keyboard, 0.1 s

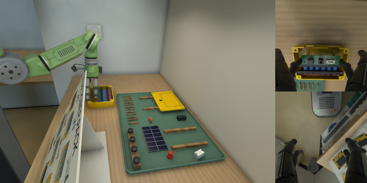R -383 275 81, 0 100 0, 63 0 78, 126, tips 18 -74 147, 18 74 147, -18 74 147, -18 -74 147. L -218 385 676, -6 100 -2, -22 0 98, 126, tips 19 98 131, 18 -104 128, -18 -62 147, -18 61 147. Base. Camera 1237, 2 49 87, 100 -5 0

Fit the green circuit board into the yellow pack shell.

L> a1
